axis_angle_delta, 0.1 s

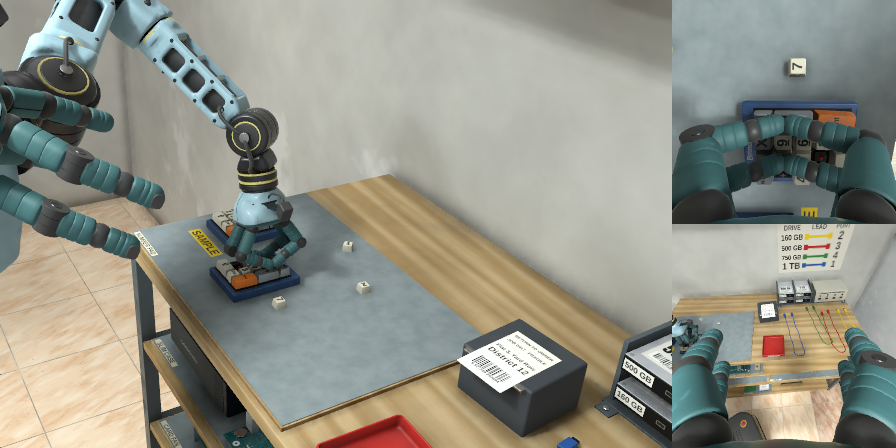R 430 -36 464, 48 74 -47, 84 -55 -1, 112, tips 19 -66 131, 19 66 131, -19 66 131, -19 -66 131. L 208 500 35, 21 -11 -97, -48 -88 0, 0, tips 19 6 109, 19 -6 109, -19 -6 105, -19 6 105. Base. Camera 805 -400 705, -41 78 -48, 87 49 5

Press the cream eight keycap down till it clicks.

right position: 0.1 0.4 0.0; rotation: -0.99 0.17 0.00 0.1
left position: 0.3 -0.1 1.4; rotation: -0.68 -0.74 -0.03 1.1; thumb: 0.0 -0.1 -0.1; index: 0.0 0.2 -0.2; middle: 0.0 -0.1 0.3; ring: 0.0 0.1 0.2
